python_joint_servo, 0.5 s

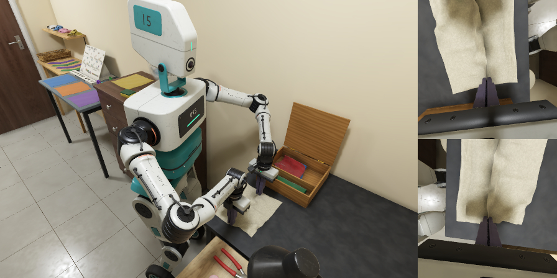R joints 72 31 -99 110 69 -79 10, 366 -96 13, -1 0 -100, 96 -29 0, 2. L joints 72 31 -96 99 72 -78 -37, 430 117 13, 1 0 -100, -96 30 0, 2. Torso joints 382. Base. Camera 546 -701 883, -35 74 -58, 90 43 0
right.servo_j([1.259, 0.540, -1.732, 1.924, 1.208, -1.373, 0.170])
right.gripper.move(0.002)
left.servo_j([1.265, 0.542, -1.674, 1.720, 1.260, -1.360, -0.645])
left.gripper.move(0.002)
torso.move(0.382)
base.move(0.000, 0.000, 0.000)

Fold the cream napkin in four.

right.servo_j([1.267, 0.542, -1.724, 1.931, 1.219, -1.384, 0.172])
right.gripper.move(0.000)
left.servo_j([1.269, 0.544, -1.668, 1.724, 1.270, -1.368, -0.642])
left.gripper.move(0.000)
